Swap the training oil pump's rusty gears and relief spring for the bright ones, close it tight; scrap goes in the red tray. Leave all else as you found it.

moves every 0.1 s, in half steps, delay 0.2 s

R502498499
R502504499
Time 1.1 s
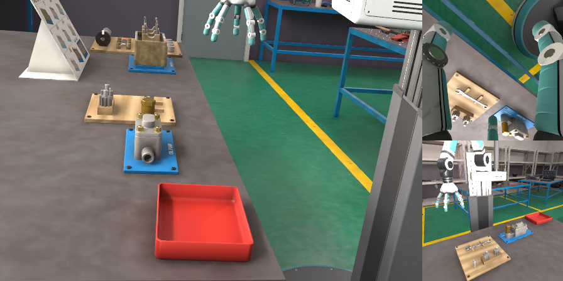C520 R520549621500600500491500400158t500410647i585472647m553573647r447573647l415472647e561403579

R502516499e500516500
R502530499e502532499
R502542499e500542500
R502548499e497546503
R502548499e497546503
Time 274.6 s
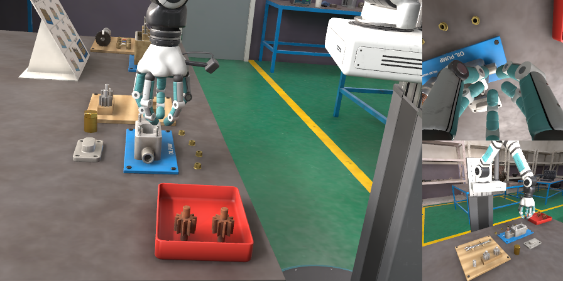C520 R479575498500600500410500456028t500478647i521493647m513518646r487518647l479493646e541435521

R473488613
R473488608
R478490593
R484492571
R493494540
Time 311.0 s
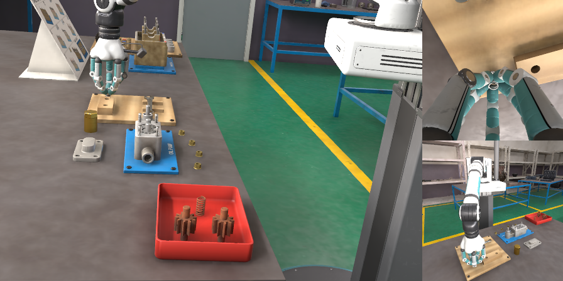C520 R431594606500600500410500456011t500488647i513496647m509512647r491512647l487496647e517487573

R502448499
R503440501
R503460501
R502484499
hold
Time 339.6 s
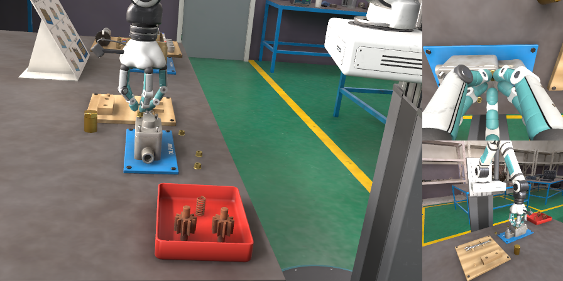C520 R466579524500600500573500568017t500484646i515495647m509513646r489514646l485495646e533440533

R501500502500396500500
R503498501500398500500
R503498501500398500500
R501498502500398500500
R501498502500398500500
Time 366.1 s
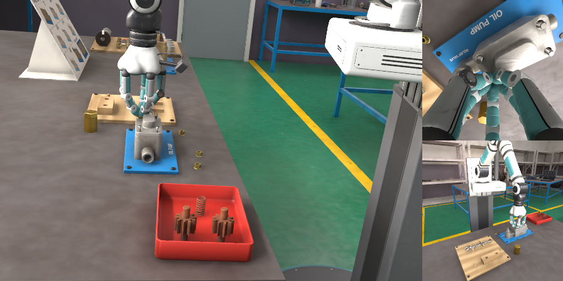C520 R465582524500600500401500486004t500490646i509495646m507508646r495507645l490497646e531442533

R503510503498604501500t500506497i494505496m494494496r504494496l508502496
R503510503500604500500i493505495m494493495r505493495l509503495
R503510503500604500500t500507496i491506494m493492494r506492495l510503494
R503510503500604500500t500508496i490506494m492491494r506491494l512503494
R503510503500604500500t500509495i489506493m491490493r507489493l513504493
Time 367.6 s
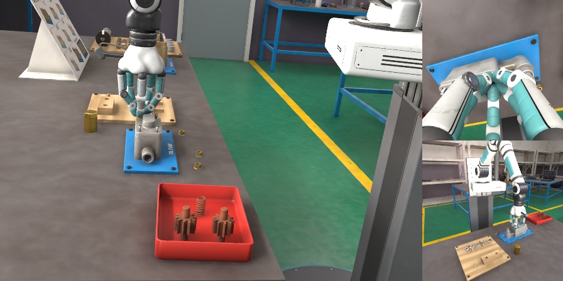C520 R465582524500600500592500540006t500490648i512496648m508509649r494510646l490498648e531442533

R504510500
Rt500505497i492503496m495494496r503495497l506501497
R504498500t500502499i497501499m498498499r501498499l503501499
R504484500500498500500t500500501i501500500m499500500r500501500l499500500
R504484500500466500500t500497500i502500500m501502500r497503501l497499500
R503488503500424500500t500495499i504499499m502504499r496505500l495498499
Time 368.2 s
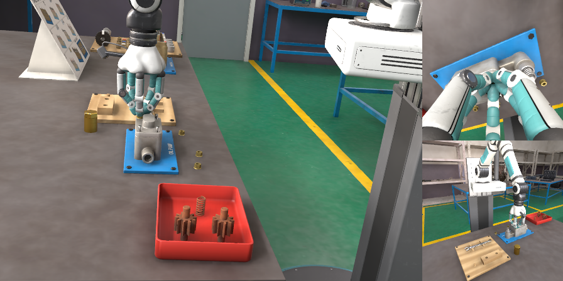C520 R465582524500600500594500535005t500490647i511496647m508508647r495509646l490497647e531442533

R502496504500402500500r496503500l496498500
R501498502500398500500r498501500
R501498502500398500500
R501498502500398500500
R502498504498398501500m500501500
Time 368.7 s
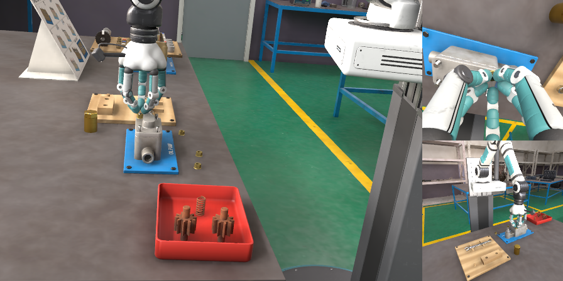C520 R466580524500600500544500590015t500484646i515495647m509512646r491513646l485495646e533441533

R503498501498396501500
R503498501500396500500
R501500502500398500500
R501500502500398500500
R501498502500398500500
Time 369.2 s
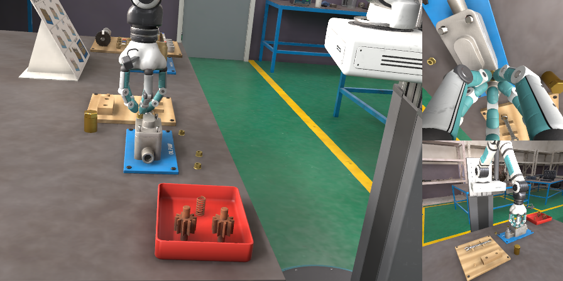C520 R466580524500600500450500587016t500484646i515495647m510513646r491513646l485495647e533440533

R503498501500396500500
R503498501500396500500
R503498501500398500500
R501498502500398500500
R501498502500398500500
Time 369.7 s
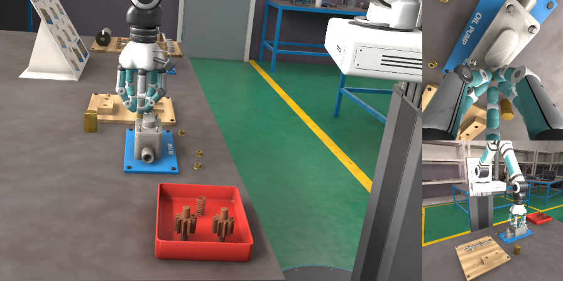C520 R465580524500600500402500517016t500484646i515495647m510513646r491513646l485495647e532441533

R503500501500398500500
R502500499500396500500
R502498499500396500500
R503498501500398500500
R503498501500398500500
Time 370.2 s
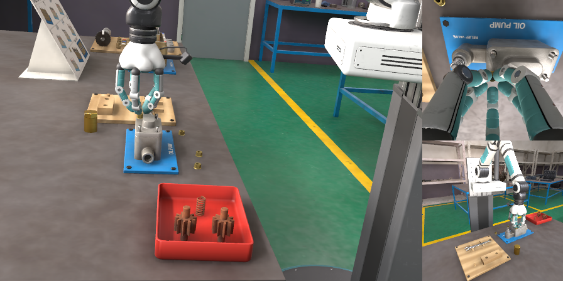C520 R465580524500600500437500422016t500484646i515495647m510513646r491513646l485495647e532441533

R503498501498398501500
R503498501498398501500
R503498503501396502500
R503498501501396502500
R503498501500398500500
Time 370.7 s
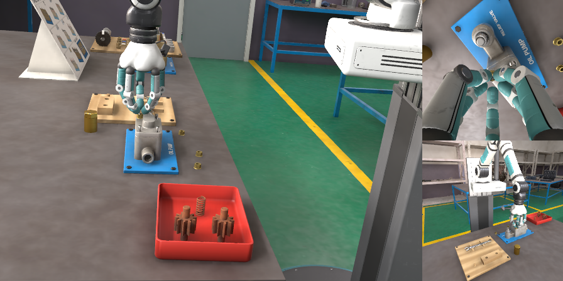C520 R465580524500600500528500404016t500484646i515495647m510513646r491513646l485495647e532441533

R501498502500398500500
R502498504500410500500
R503498501500448500500
R503498501
hold
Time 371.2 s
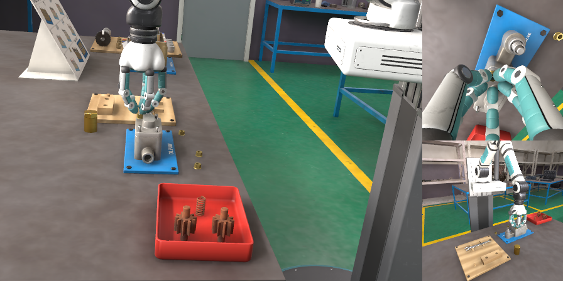C520 R466580524500600500592500461016t500484646i515495647m510513646r491513646l485495647e532441533

hold
R503512501t500502500i498501500m499499500r501499500l502501500
R503522501t500504500i495502500m497496500r502497500l505501500
R503518501500502500500
R503508501500510500500t500504500i495502500m497496500r500500502l505502500
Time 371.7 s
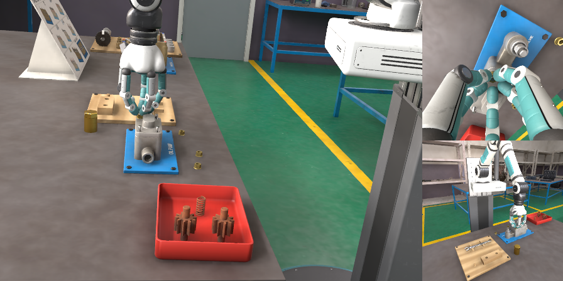C520 R466582524500600500593500464013t500485646i514495647m509513646r493510645l485495647e532441533

R503506503500546500500t500499500i500500499m500500499r500500502l506502499
R503508503500584500500t500499500m500500499r500500502l507503499
R503508501500600500500r501499502l503501499
R503508501500604500500t500501500i498502499r498501502l504501498
R503504503500604500500t500507497i490505495m494493496r503494496l511503494
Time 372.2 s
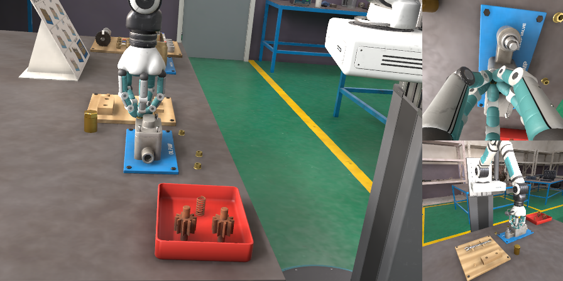C520 R465583524500600500570500428009t500486647i513494647m509511647r495508646l489496649e531442533

R503504503500604500500t500508496i489506494m490496496r506491493l512502493
R504504500500604500500i488506493m488499496r507489491l514501492
R504506500500604500500t500504497i492505495m491504499r505491493l512500493
R503508501500604500500t500504498r503496497l511500494
R503508501500606500500i493504496m494501499r502498498l511500494
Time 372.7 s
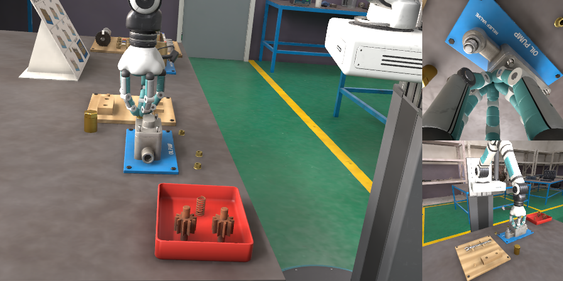C520 R465582524500600500481500402003t500489646i511495646m507507644r495506644l490498647e531442533

R504508500500606500500
R504508500500604500500m496497498l510499495
R504508500499604498500l509503495
R504510500499604498500m496495497r503496498
R504510500500604500500t500504498i493504496m495494496r504494497l510504495
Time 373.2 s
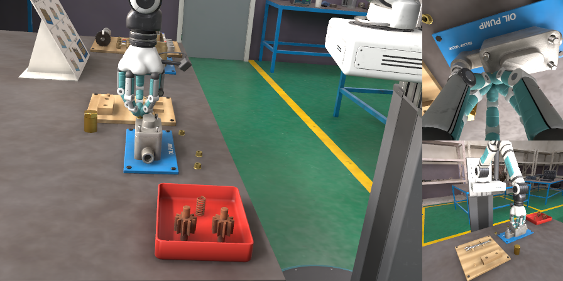C520 R465582525500600500408500460004t500490645i510496645m507508645r495507645l492496646e531442533

R503510501500604500500m495495496
R503510501498604501500t500503498i494503497m496496497r503495497l509502495
R504510500498604501500t500504498i493503497m496495497r503494496l510502495
R504510498500604500500i492503496m495494496r504493496l511502494
R504512498500604500500t500505497i491504495m494493495r505491495l512502493
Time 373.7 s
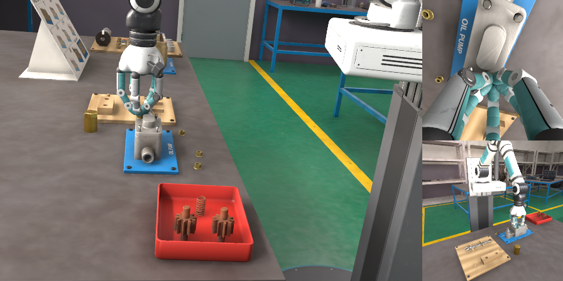C520 R465582525500600500415500553005t500490645i510496645m507508645r495509646l491499647e531442533

R503512501500604500500t500506496i490505494m493492494r505490494l513503492
R503510501500604500500t500507496i489505493m493491493r506489493l514503492
R502512499500604500500t500508496i487505493m492490493r507488492l515503491
R502512499500604500500t500508495i486505492m491490492r507487491l516504490
R502512499500604500500t500509495i485506491m490489491r508486490l517503489
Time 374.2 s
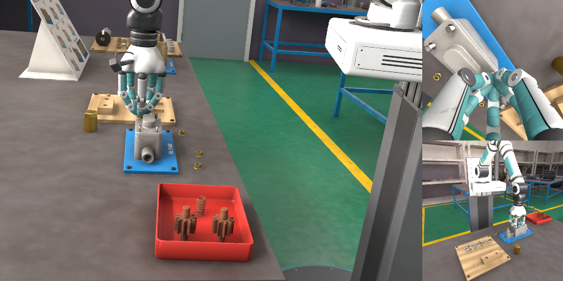C520 R466582525500600500495500600004t500490645i509496645m507508645r495509645l492499646e531442533

R503512501500604500500t500509494i484506489m490488490l518504488
R503512503500606500500t500510494i483506489m489487489r509485489l519504488
R503512503500606500500t500511493i482507488m488486488r509484488l520505487
R502512504500584500500t500512493i481507487m488486487r510483487l521505486
R502512504500544500500t500512492i480507485m487485486r510482486l522505484
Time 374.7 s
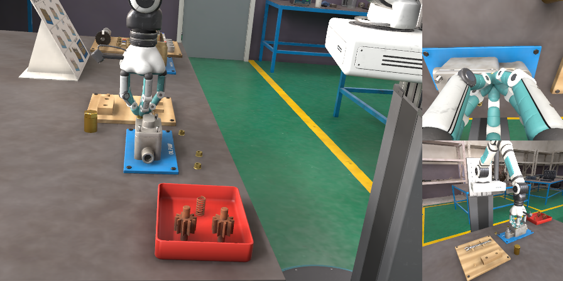C520 R466582524500600500580500560003t500491645i509496645m507507645r496509645l492499646e531442533

Rt500512492i479508485m487484486r511481486
Rt500507495i486506490m491489491r508486491l516503489
Rt500501499i495503497m496497497r503494497l506500496
Rt500498500i499503499m499499499r501497499l502499498
Rm499499499r502496499
Ri499503499l502500499
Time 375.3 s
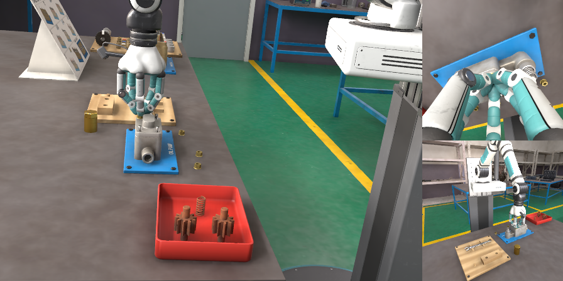C520 R466582524500600499594500535004t500491645i510496645m508507645r497509645l492500645e531442533

R503500503t500499500i499502499m499499499r502497498l500499500
R503486503t500496501i504501500m501502500r499500499l495497501
R503462501501472502500t500493501i507500500m504505500r497504499l489496501
R503434501501430502500t500493501i508499501m504506501r496505500l489497501
R503442501500432500500i506499501l492498501
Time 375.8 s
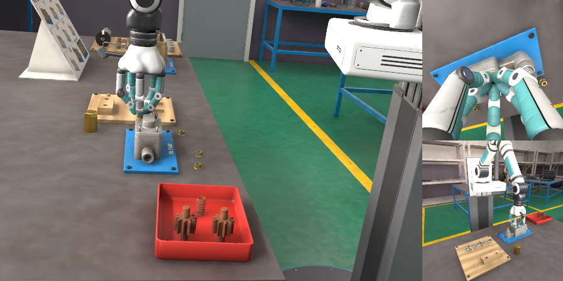C520 R466581524500600500594500535009t500487645i512496646m509510646r496510646l490498645e532441533

R503472501500466500500i503499501r497503501
Rm500501500l500499500
R501500502i500499500m499500500r498500500
Ri499499500l501500500
Rt500501500m499500500
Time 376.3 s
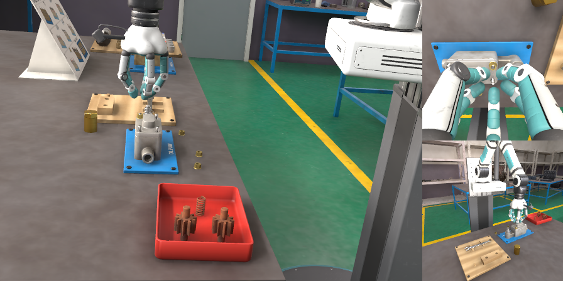C520 R466571524500600500573500569022t500480646i519495647m513515647r492515646l480495646e537436533

R507500501500492500500t500498500i501499500m500502500r498502500l499499500
R527504498500456500500r498502500
R547508494500418500500r497502501
R557510492500402500500
R558512494500400500500r499501500
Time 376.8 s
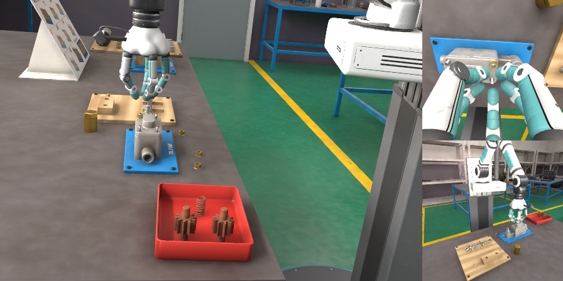C520 R468572524500600500562500578024t500479646i519494647m512516647r490516646l480494646e538435533

R558512494500400500500
R557512492500400500500
R557512492500400500500
R557512492499398498500
R555516492499398498500
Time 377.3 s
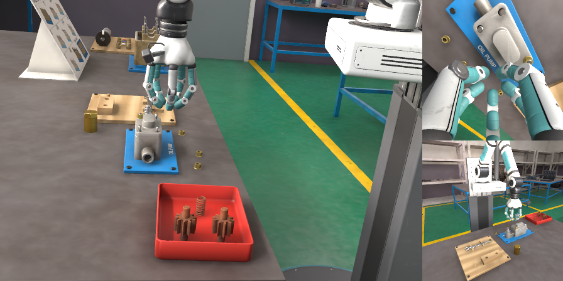C520 R483576521499600500474500596026t500478646i520494647m513517647r488517646l480493646e543431531

R553520493500400500500
R550528495500400500500
R542536496500400500500
R529546497500400500500
R516546498500410500500
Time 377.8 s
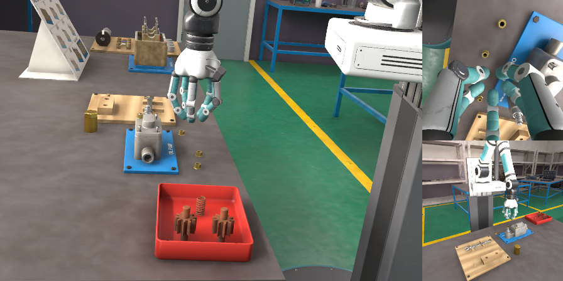C520 R497581519500600500406500534026t500478646i520494647m513517647r488517646l480493646e545429529

R509528501500448500500
R505506502500484500500
R503498503500498500500
hold
R501502502
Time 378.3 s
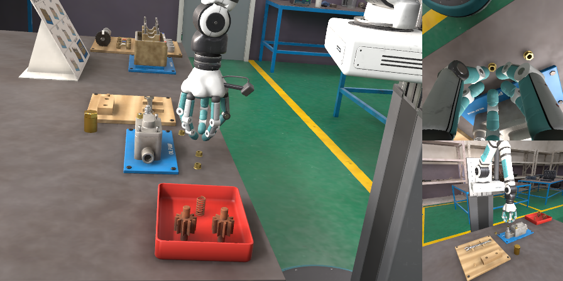C520 R501590518500600500403500474026t500478646i520494647m513517647r488517646l480493646e540433527

R501522502
R502540504
R502542504
R502534504
R503528503
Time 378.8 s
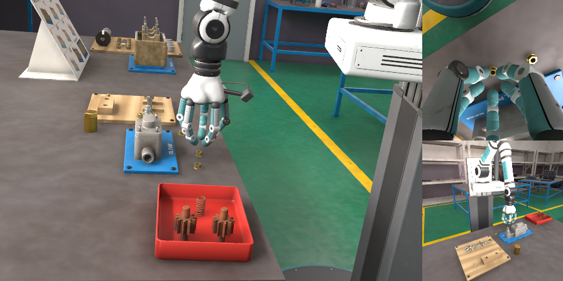C520 R502595518500600500403500474026t500478646i520494647m513517647r488517646l480493646e537437527

R503522501
hold
R503502501
hold
Rt500501500
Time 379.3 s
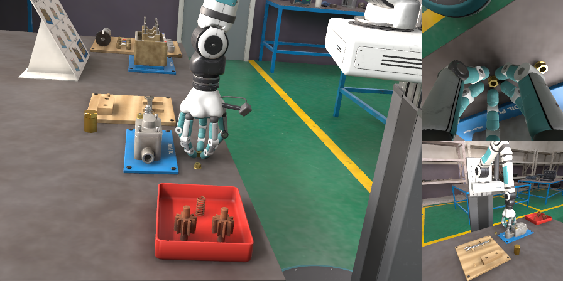C520 R501602519500600500403500474026t500478646i519494646m512517646r488517646l480493646e532442526

Ri499500500m499499500r501499500l501501500
Rt500504500i496501500m497496500r502496500l504502500
hold
Rt500504500i496501500r502496500l504501500
Rt500504500i496501500m497496500r503496500l504501500
Rt500504500i496501500l504501500
Rt500504500i496501500m497496500r503497500l504501500
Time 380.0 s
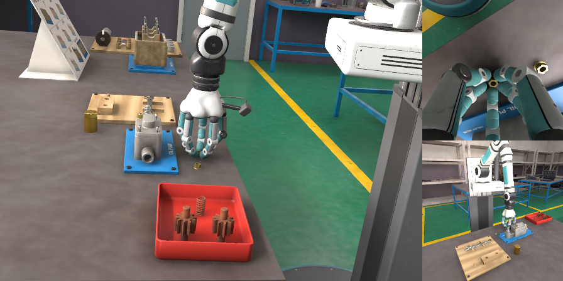C520 R501602519500600500403500474017t500483646i515495646m509513646r490513646l484495646e532442526

Rt500504500i496502500m497496500r503496500l504501500
R503502501t500501499i499501499m499499499r501499499l501501499
Rt500504497i494502496m496495496r504495496l506502496
R503500501t500505497i493503495m495494495r505494495l507503495
R503488503m496494496l507502496
R503474503r504495497
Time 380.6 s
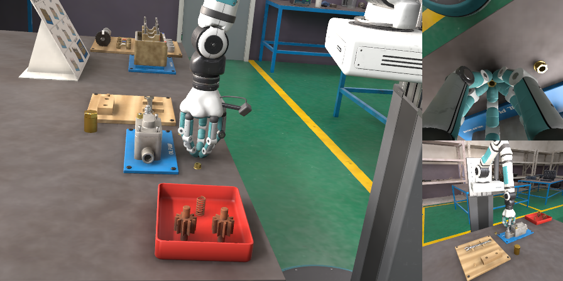C520 R501602518500600500403500474011t500486646i512496646m507510647r492511646l486496646e532442526

R503456501
R503452501i493502496
R503468501
hold
hold
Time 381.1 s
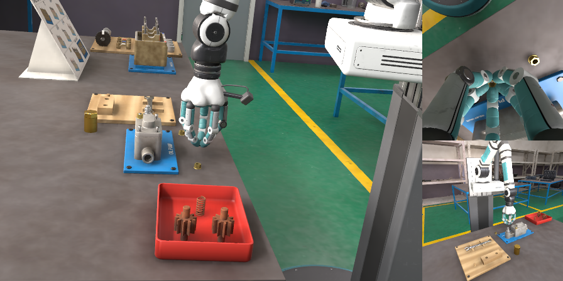C520 R502594519500600500403500474010t500486646i512496646m507510646r492510646l487496646e538436527

hold
R495480498500460500500
R489460494500418500500
R485452491500404500500
R485456491500404500500
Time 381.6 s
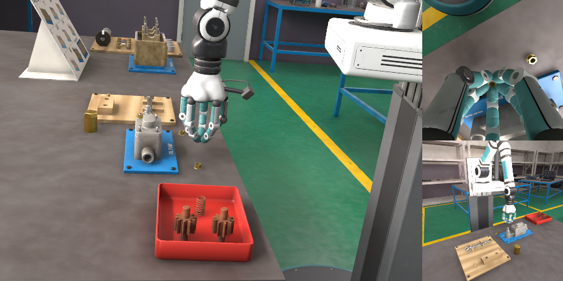C520 R501592518500600500407500463010t500486646i512496646m507510646r492510646l487496646e539435527

R483458490500402500500
R480458489500402500500
R474464485500404500500
R469470482500404500500
R467482479500402500500
